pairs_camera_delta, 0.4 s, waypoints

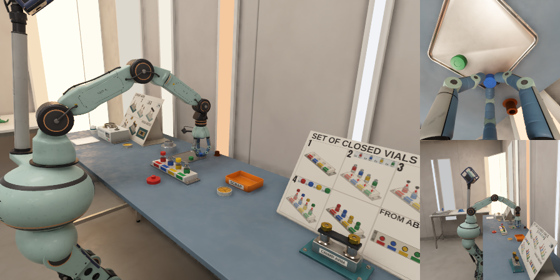R -50 69 1440, -2 96 28, 67 -19 72, 20, tips 0 -18 146, 16 9 146, -15 9 146. Base. Camera 491, 2 -96 -28

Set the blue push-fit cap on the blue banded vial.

position x=-4 y=-48 z=-21 rotation rx=+0.2 ry=-9.8 rz=-2.9 grip=-15 thumb thumb_x=+0 thumb_y=+9 thumb_z=-4 index index_x=-11 index_y=-6 index_z=-5 middle middle_x=+11 middle_y=-6 middle_z=-6 | base forward=+0 left=+0 turn_left=+0.0
